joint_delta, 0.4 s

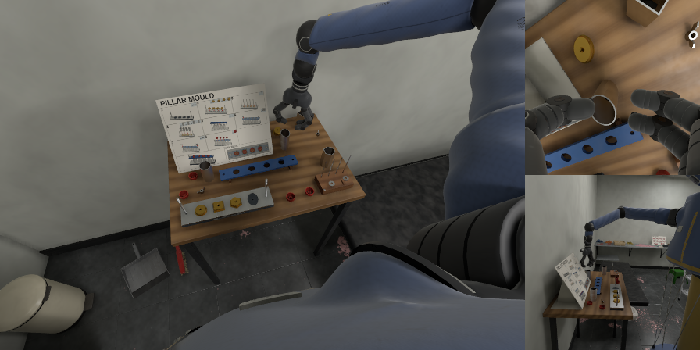R joints 102 54 -122 96 -62 6 -99, 783 -438 114, 5 7 -100, -63 -77 -8, 38, tips 0 -31 158, 15 30 160, -15 30 161. Torso joints 827. Head -22 53. Camera 124 -37 783, 55 -22 -81, -38 -92 0

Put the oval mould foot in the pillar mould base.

R443439500396546511424501t500500500i500500500m500500500
